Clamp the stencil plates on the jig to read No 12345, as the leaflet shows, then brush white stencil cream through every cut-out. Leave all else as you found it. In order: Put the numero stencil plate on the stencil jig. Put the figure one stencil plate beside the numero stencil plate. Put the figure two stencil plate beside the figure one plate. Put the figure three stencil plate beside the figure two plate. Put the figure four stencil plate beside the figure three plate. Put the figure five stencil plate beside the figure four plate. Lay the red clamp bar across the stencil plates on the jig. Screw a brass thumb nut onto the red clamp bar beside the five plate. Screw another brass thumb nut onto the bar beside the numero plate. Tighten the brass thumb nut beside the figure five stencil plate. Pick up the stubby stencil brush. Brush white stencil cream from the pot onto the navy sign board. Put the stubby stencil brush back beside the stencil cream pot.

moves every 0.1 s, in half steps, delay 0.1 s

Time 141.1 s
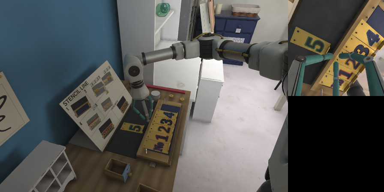C538 R500665413520598496595480475018t500484699i513508699m487508699e573581439

R486540492
R497526497
hold
hold
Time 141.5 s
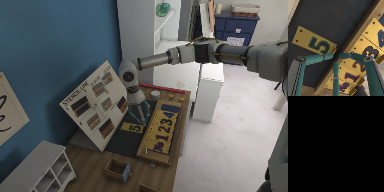C538 R497671412521598494594478475018t500484699i513508699m487508699e567584436

R501500497500500500500
hold
hold
hold
R502510495
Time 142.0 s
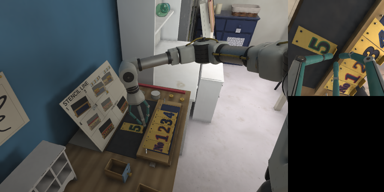C538 R497671412521598494594478475018t500484699i513508699m487508699e567584436

R502522495
R502534495
R501538497
R501532497
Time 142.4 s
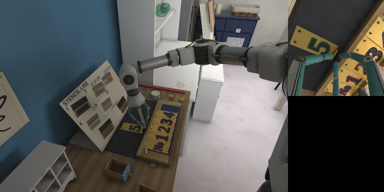C538 R497675412521598494594478475018t500484699i513508699m487508699e567586436

R502524499
R501514497
R501508497501498502500
R501502497503498508500
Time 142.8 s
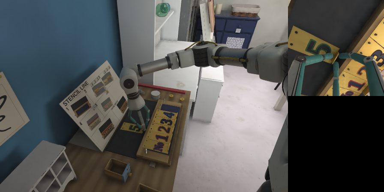C538 R497680412521598494594478475018t500484699i513508699m487508699e567588435

R501500497504500518500
R504498499507500525500
R504496499510500533500
R503496497509500535500
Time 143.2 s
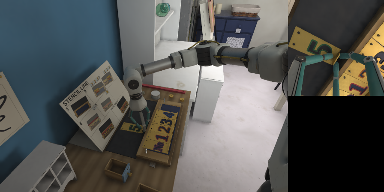C538 R497680412512599497596488475018t500484699i513508699m487508699e571588437

R501496497509500535500
R503498497507500531500
R501498497505500526500
R500496496504500516500
